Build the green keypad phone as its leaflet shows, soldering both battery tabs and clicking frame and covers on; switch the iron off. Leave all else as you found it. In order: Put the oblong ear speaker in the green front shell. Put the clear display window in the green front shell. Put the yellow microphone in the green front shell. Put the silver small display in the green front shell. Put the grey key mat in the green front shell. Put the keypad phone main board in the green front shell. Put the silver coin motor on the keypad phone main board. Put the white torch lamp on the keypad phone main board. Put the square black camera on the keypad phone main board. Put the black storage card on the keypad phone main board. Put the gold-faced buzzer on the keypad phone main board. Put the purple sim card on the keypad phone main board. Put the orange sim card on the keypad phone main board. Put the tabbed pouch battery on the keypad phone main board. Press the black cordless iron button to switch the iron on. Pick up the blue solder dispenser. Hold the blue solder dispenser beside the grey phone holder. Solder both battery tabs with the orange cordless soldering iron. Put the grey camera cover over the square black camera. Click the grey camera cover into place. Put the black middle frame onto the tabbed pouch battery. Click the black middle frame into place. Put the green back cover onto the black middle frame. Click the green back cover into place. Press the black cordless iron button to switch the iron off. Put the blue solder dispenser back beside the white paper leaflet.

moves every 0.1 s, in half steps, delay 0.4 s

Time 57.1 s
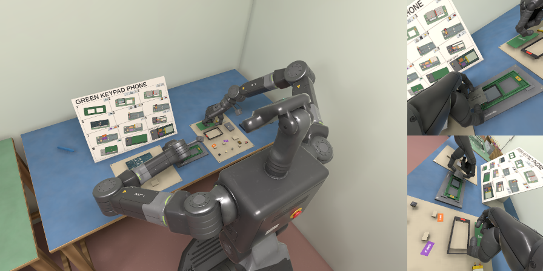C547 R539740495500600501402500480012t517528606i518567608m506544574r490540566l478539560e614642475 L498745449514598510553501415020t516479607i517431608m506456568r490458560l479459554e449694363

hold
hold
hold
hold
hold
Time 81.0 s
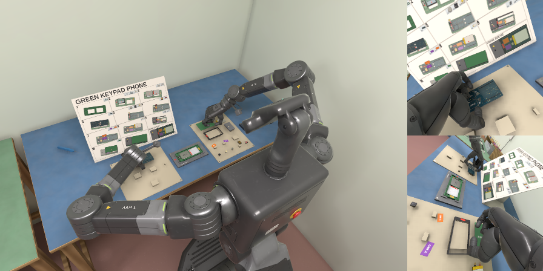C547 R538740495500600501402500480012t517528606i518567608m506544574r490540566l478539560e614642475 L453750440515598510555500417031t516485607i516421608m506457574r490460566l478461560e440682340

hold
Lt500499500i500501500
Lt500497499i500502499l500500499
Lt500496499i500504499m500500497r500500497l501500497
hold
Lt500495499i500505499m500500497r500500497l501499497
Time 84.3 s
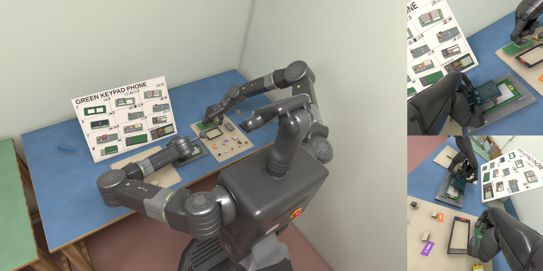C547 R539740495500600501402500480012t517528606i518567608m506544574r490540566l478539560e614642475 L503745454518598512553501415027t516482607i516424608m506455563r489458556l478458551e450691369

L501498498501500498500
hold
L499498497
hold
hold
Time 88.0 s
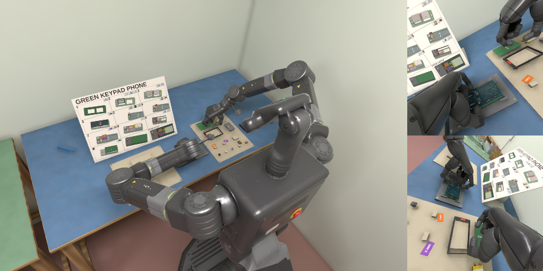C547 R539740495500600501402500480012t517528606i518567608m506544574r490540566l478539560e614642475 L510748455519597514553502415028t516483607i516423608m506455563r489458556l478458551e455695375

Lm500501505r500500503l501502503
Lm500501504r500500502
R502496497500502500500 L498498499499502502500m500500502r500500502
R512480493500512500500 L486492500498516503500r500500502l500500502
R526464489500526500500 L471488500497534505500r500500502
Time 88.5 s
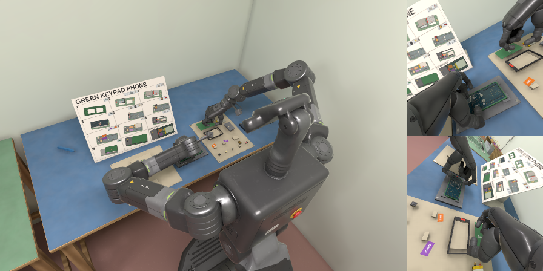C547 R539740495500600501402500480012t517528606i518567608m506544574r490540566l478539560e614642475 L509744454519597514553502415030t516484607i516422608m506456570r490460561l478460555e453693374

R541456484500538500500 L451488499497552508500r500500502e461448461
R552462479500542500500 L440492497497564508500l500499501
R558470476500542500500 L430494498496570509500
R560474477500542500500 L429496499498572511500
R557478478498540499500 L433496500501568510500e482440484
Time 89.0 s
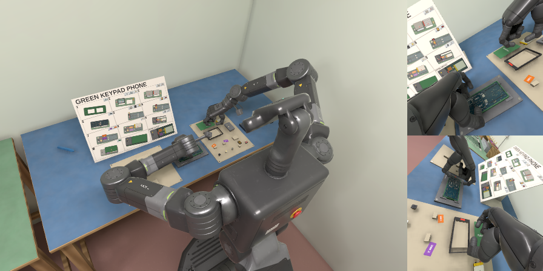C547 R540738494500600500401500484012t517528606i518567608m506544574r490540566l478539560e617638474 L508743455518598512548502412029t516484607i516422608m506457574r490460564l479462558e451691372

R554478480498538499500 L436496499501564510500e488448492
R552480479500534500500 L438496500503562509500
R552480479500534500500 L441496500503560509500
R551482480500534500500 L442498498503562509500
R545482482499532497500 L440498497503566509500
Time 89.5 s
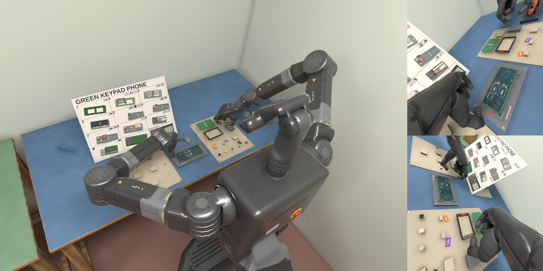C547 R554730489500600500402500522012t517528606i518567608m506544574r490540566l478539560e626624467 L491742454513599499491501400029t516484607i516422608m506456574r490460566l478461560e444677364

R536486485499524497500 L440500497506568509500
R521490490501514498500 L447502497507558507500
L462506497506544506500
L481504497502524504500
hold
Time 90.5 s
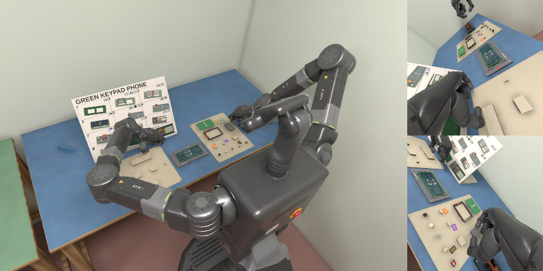C547 R568725483500600500416500554012t517528606i518567608m506544574r490540566l478539560e632613458 L468743454500600500421500439029t516484607i516422608m506456574r490460566l478461560e446680366

R506494506502502501500
R510488514505504503500
R515480524510508507500
R523474534513512509500e551510490
R532470540517516511500e568518487
R540468545520520510500e580526483
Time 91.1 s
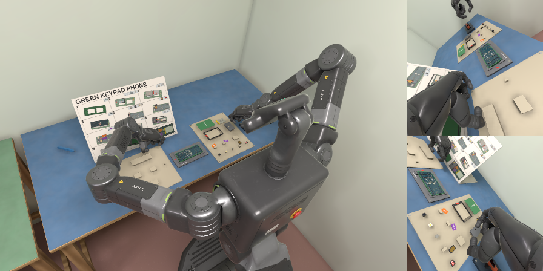C547 R569724484500600501416499554012t517528606i518567608m506544574r490540566l478539560e633613458 L468743454500600500421500439029t516484607i516422608m506456574r490460566l478461560e446680367

R549468546521522509500e585534479
R554472545521524509500e592544476
R559478541517526506500e596556474
R560488532514526504500e593572474
R558498521511524502500e589584472
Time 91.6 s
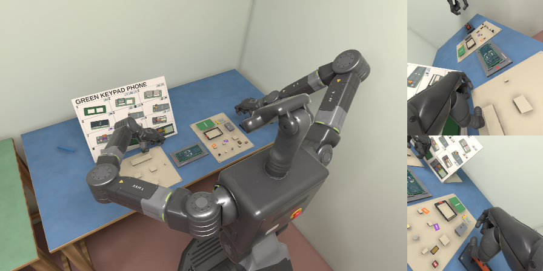C547 R575718494493599514424486563012t517528606i518567608m506544574r490540566l478539560e646616455 L468743454500600500421500439029t516484607i516422608m506456574r490460566l478461560e446680367

R551510507506522499500e580600476
R539522492499518497500e569610478
R523532479491512496500e554618483
R505538467486504496500e543626485
R486540455484496495500e523626491
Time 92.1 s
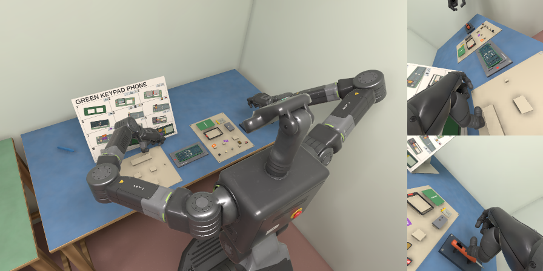C547 R589715503493596527439474575012t517528606i518567608m506544574r490540566l478539560e668630448 L468743454500600500421500439029t516484607i516422608m506456574r490460566l478461560e446680367

R467538445483488494500e507628500
R452534438481480492500e491624506
R441528433481472492500
R435518432484466495500
R433512430486462496500
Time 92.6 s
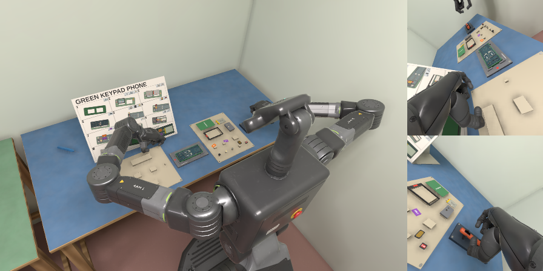C547 R592724496497598519442483580012t517528606i518567608m506544574r490540566l478539560e680658444 L468743454500600500421500439029t516484607i516422608m506456574r490460566l478461560e446680367

R435504432488462497500e453584517
R439496436492462497500e450576518
R446494444494464498500e454562516
R455492452497468498500e460544514
R466490461498474499500e466532512
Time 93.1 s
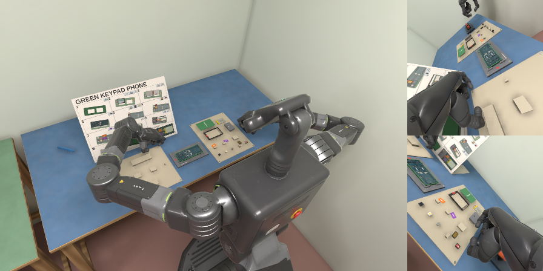C547 R577730480499600504423496564012t517528606i518567608m506544574r490540566l478539560e675685446 L468743454500600500421500439029t516484607i516422608m506456574r490460566l478461560e446680367

R476492470498480499500e476522508
R488494482e487514506
R495496492500496500500
hold
hold
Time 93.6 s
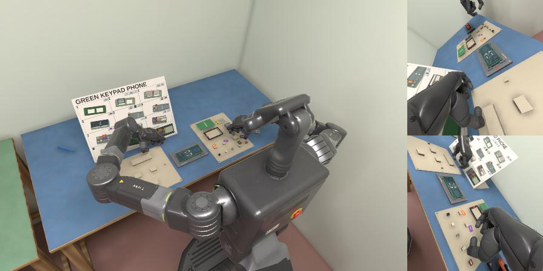C547 R566729468500600501409500542012t517528606i518567608m506544574r490540566l478539560e665699450 L468743454500600500421500439029t516484607i516422608m506456574r490460566l478461560e446680367

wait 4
R499498497
hold
hold
hold
R500520500499500502500t501503501i500496500
R500544500499502502500t501505501i500495500
R501568503497504501500
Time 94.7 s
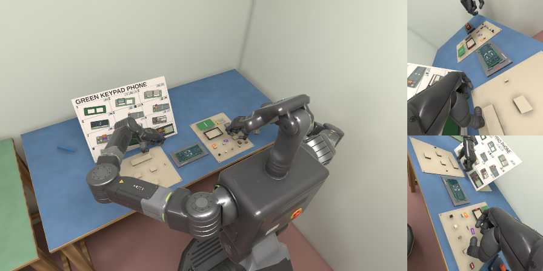C547 R565728467500600500408500539012t517528606i518567608m506544574r490540566l478539560e663700451 L468743454500600500421500439029t516484607i516422608m506456574r490460566l478461560e446680367

R501576503497506501500t500500499i500499499
R501570503499506502500t500502498i501495498m500500499r500500499l501500499
R502554501499504502500t500499500i500499500m501500500r499500500
R502530501t500501500i500498500m501500500r500500499
Rt501506498i501494498m500500498r500501498l500500498
Rt500501500i500501500m499500500r500500501l500500501
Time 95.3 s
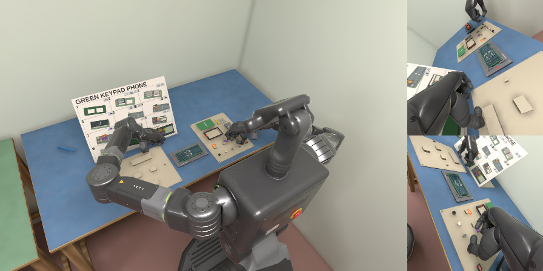C547 R565739467500600499409500541006t518532607i518562608m506543574r490540566l478539560e664704447 L468743454500600500421500439029t516484607i516422608m506456574r490460566l478461560e446680367

Rr500500501l500500501
hold
hold
hold
hold
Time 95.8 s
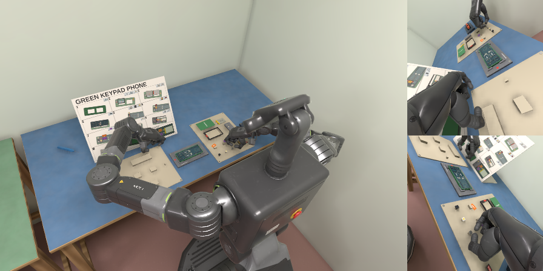C547 R565747468499600498409500542000t518535605i519557606m507543573r490540565l479539558e665706445 L468743454500600500421500439029t516484607i516422608m506456574r490460566l478461560e446680367

hold
hold
R497506493
R497512491
R497514491500502500500
R499510494
R499506497
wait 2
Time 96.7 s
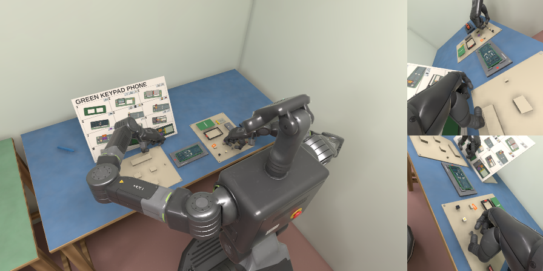C547 R565748467499600498409500542004t518533606i518561607m506543574r490540566l479539560e664707445 L468743454500600500421500439029t516484607i516422608m506456574r490460566l478461560e446680367

hold
Rt500505500i500496500
hold
Ri501495500
Ri501495500
Rt500496500i500499500
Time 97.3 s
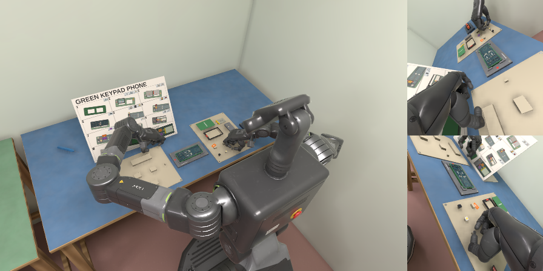C547 R564750467499600498410500543004t518533606i518561607m506543574r490540566l479539560e664708444 L468743454500600500421500439029t516484607i516422608m506456574r490460566l478461560e446680367

Rt500500498i500498498m500500499r500500498l500500499
Rm500500497r500500497l500500497
Rt500503499i500497499r500500497l501500497
Rm500500497r500500497
Rt500502500i500498500m500500497r500500497l501501498
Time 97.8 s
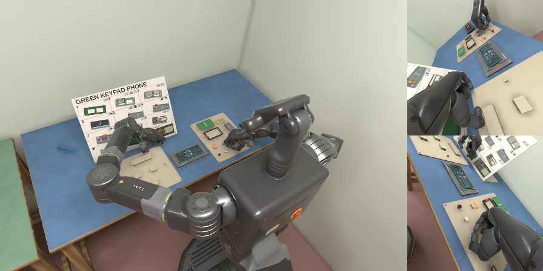C547 R564750467499600498410500543000t518535606i519556608m506543574r490540566l479539560e664708444 L468743454500600500421500439029t516484607i516422608m506456574r490460566l478461560e446680367

Rr500501498l500501498
hold
R501486498
R501474498
R500476500
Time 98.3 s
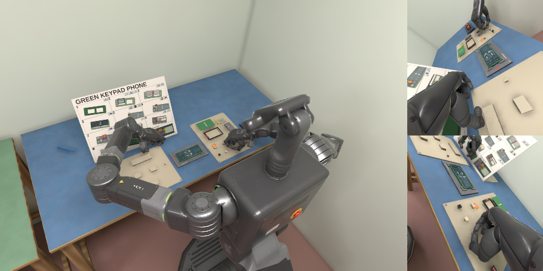C547 R564750467499600498410500543000t517536606i519556608m506543569r490540561l479540556e664708444 L468743454500600500421500439029t516484607i516422608m506456574r490460566l478461560e446680367

hold
R499496497
hold
hold
R483490494502504501500
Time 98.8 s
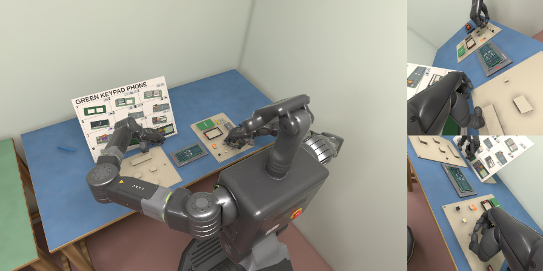C547 R564747467499600498410500543000t517536606i519556608m506543568r490541561l479540555e664707445 L468743454500600500421500439029t516484607i516422608m506456574r490460566l478461560e446680367

R461486487502510501500
R433486475501518498500
R415492469501522498500
R401494465500524500500
R397498464500526500500
R395498463500526500500
R394498462502526501500
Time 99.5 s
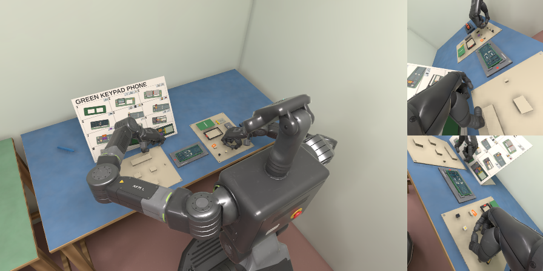C547 R560745465498600499412499547000t517536606i519556608m506543568r490541561l479540555e657713446 L468743454500600500421500439029t516484607i516422608m506456574r490460566l478461560e446680367

R395498463502526501500
R395498463500526500500
R397498464500526500500
R401498465502526501500
R414502468502524501500
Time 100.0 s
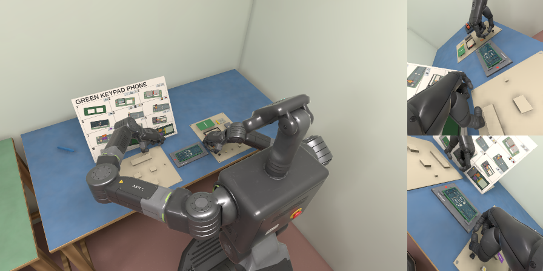C547 R533745457499600499424500565000t517536606i519556608m506543568r490541561l479540555e625729445 L468743454500600500421500439029t516484607i516422608m506456574r490460566l478461560e446680367

R428506472502520501500 L503498499
R450512482500514500500
R469516489500510500500
R487512494
hold
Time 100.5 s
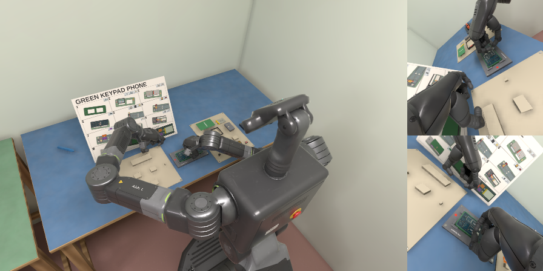C547 R509745449498600499440500580000t517536606i519556608m506543568r490541561l479540555e595732438 L468743454500600500421500439029t516484607i516422608m506456574r490460566l478461560e446680367

hold
hold
hold
hold
R503498502e502496508
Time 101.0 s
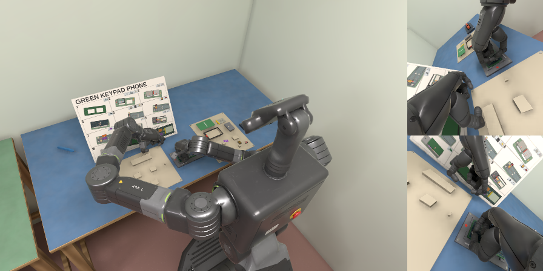C547 R501748446499600500446500584000t517536606i519556608m506543568r490541561l479540555e587731434 L468743454500600500421500439029t516484607i516422608m506456574r490460566l478461560e446680367

hold
hold
hold
hold
hold
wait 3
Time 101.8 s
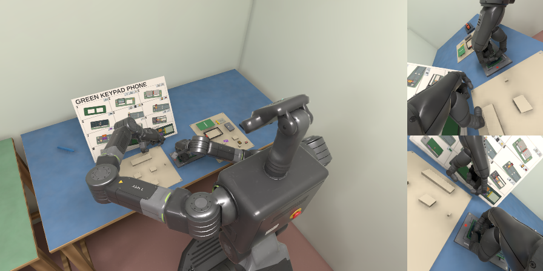C547 R501748446499600500446500584000t517536606i519556608m506543568r490541561l479540555e588731435 L468743454500600500421500439029t516484607i516422608m506456574r490460566l478461560e446680367

R504498498
R506500499i501497498
R506502499
hold
R503502499
R503504499
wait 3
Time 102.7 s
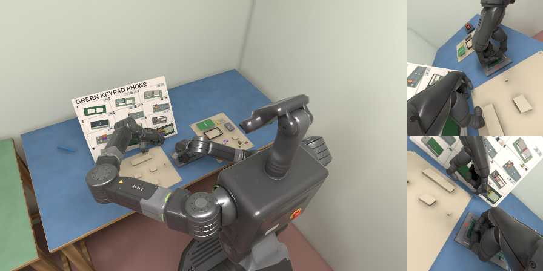C547 R502748446498600500446500584000t517536607i519555607m506543568r490541561l479540555e588731435 L468743454500600500421500439029t516484607i516422608m506456574r490460566l478461560e446680367

Ri500499500
Rt500501500
Rt500499500i500501500
Rt500498500
Rt500497500i500503500
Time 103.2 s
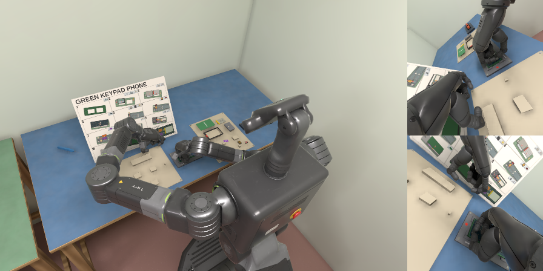C547 R502749446498600500446500584000t517535607i519555607m506543568r490541561l479540555e589732435 L468743454500600500421500439029t516484607i516422608m506456574r490460566l478461560e446680367

Rt500498500i499504500m500500503r500500502l500500502
Ri499504500m500500504
Rm500500502r500500502
R503496499m500500502r500500502l500500502
R503486499m500500502
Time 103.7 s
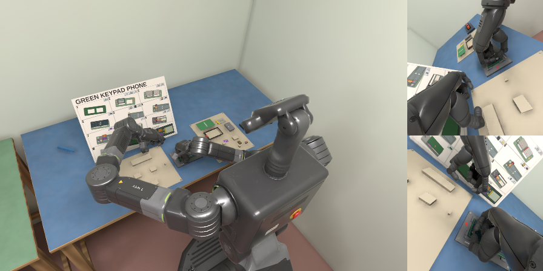C547 R502749446499600500446500584002t517533607i519557607m506543568r490541561l479540555e589732435 L468743454500600500421500439029t516484607i516422608m506456574r490460566l478461560e446680367

R504474500r500500502
R508470503m500500502r500500502l500500501
R511474505
R511484505l500499501
hold
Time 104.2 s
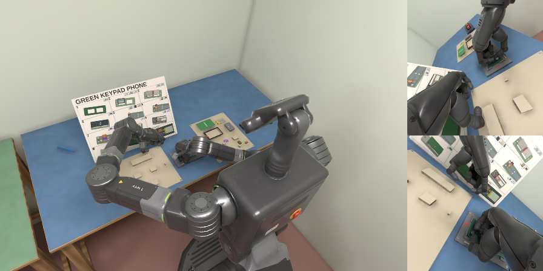C547 R502748446499600500446500584004t517533607i518561608m506543573r490541564l478540558e588731435 L468743454500600500421500439029t516484607i516422608m506456574r490460566l478461560e446680367

Rl501499501
hold
hold
hold
hold
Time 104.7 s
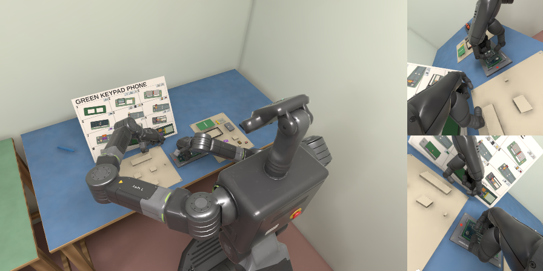C547 R503744447498600500446500584004t517533607i518561608m506543574r490541566l478539559e588731436 L468743454500600500421500439029t516484607i516422608m506456574r490460566l478461560e446680367

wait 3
R500500500499486502500
R500502500498468503500
R500502500496448507500
R498502499493438507500
R498504499490430508500
R497504498488428507500
R497504498488428507500
R496504500490432505500
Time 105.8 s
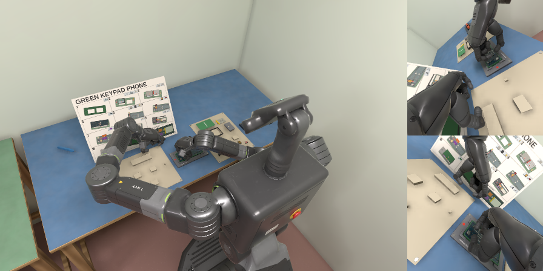C547 R503745447497600497428500570004t517533607i518561608m506543574r490541566l479539560e592730438 L468743454500600500421500439029t516484607i516422608m506456574r490460566l478461560e446680367

R496502500491440503500
R497500501492452502500
R498500499493470503500
hold
hold
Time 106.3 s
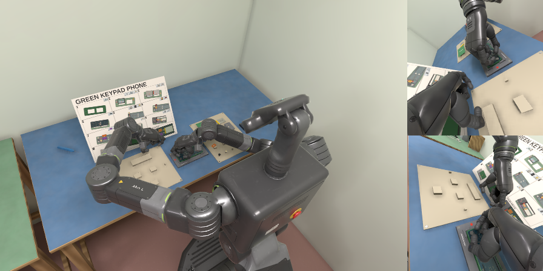C547 R501746446498599487402500520004t517533607i518561608m506543574r490541566l479539560e600726447 L468743454500600500421500439029t516484607i516422608m506456574r490460566l478461560e446680367

hold
hold
hold
hold
hold
hold
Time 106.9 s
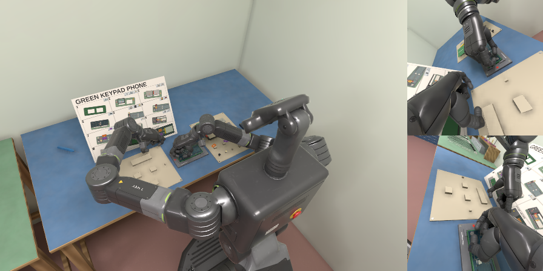C547 R501747446499599483400499502004t517533607i518561608m506543574r490541566l479539560e599723450 L468743454500600500421500439029t516484607i516422608m506456574r490460566l478461560e446680367

R501506498
R499514497501500498500
R500514496
hold
R504500500
R506498502
R507498500
R507496500
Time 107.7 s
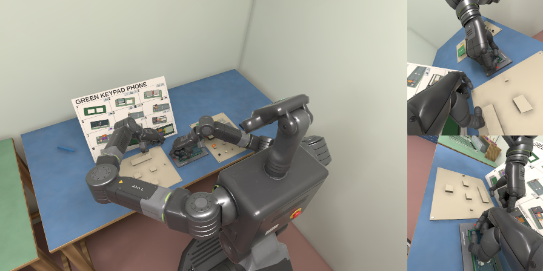C547 R501749446500599484400500502004t517533607i518561608m506543574r490541566l479539560e599724450 L468743454500600500421500439029t516484607i516422608m506456574r490460566l478461560e446680367

R507498500
R507498500
hold
hold
R501496498
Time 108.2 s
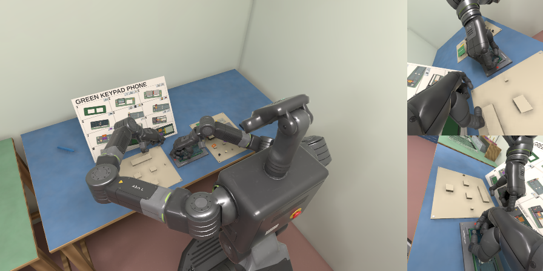C547 R501749446500599484400500502004t517533607i518561608m506543574r490541566l479539560e600724450 L468743454500600500421500439029t516484607i516422608m506456574r490460566l478461560e446680367

R500494500
R500484500
R502474501
R501470506
R502476511
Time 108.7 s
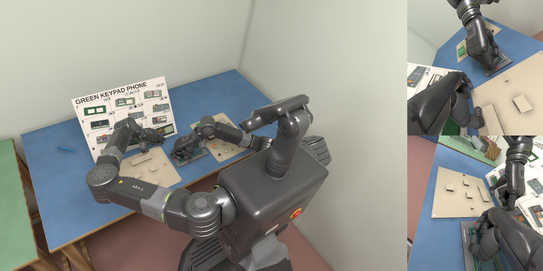C547 R502749446500599484400500502004t517533607i518561608m506543574r490541566l479539560e601724450 L468743454500600500421500439029t516484607i516422608m506456574r490460566l478461560e446680367

R502484508
R502492504
hold
hold
R521496504500510500500
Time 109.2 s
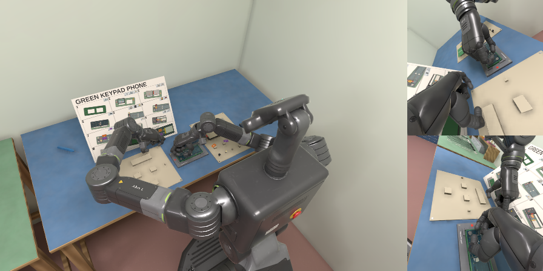C547 R502744447500599484400500502004t517533607i518561608m506543574r490541566l479539560e599722451 L468743454500600500421500439029t516484607i516422608m506456574r490460566l478461560e446680367

R544494509502522501500
R572496518504536500500
R588498522507544500500
R601502525508548498500
R605502525508552495500
R607502526508554495500
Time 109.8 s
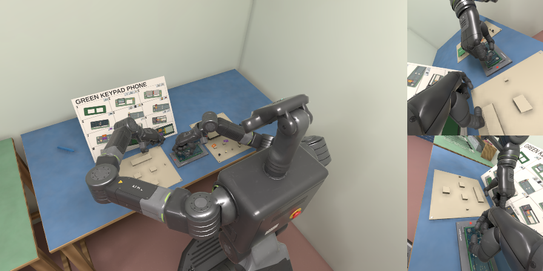C547 R505743448499599484400500508004t517533607i518561608m506543574r490541566l479539560e603723452 L467743454500600500421500439029t516484607i516422608m506456574r490460566l478461560e446680367

R607500526508554495500e587500480
R607502526506552494500
R604502527506550494500
R596504524506548494500
R582506520504542493500
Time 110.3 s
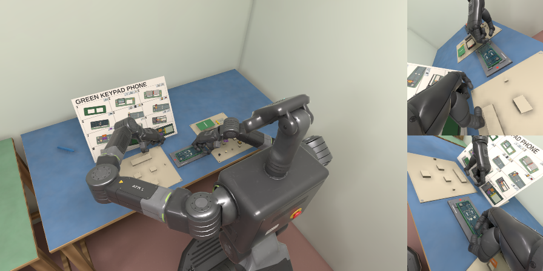C547 R528744454495600491411500547004t517533607i518561608m506543574r490541566l479539560e624727447 L468743454500600500421500439029t516484607i516422608m506456574r490460566l478461560e446680367

R564512515504534493500
R546516510503526495500
R526512505502516497500
hold
hold
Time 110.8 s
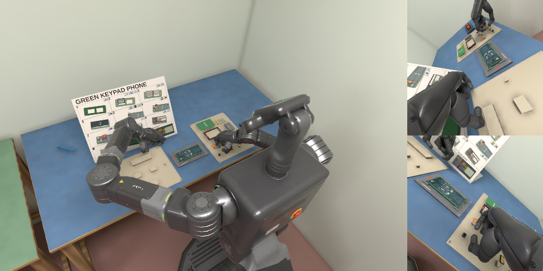C547 R551745460496600498437499578004t517533607i518561608m506543574r490541566l479539560e642726442 L468743454500600500421500439029t516484607i516422608m506456574r490460566l478461560e446680367

hold
R500498500
hold
R498498499
hold
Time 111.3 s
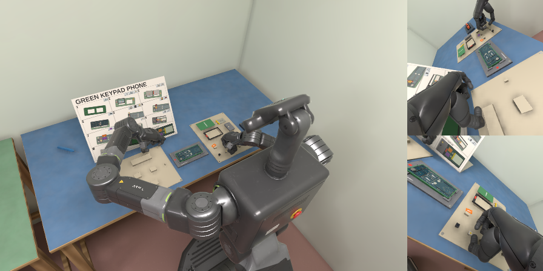C547 R557747462498600500447499585004t517533607i518561608m506543574r490541566l479539560e646726439 L468743454500600500421500439029t516484607i516422608m506456574r490460566l478461560e446680367

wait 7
R499506497500498500500
R499512494500496500500
R499516494
R500512496500498500500
hold
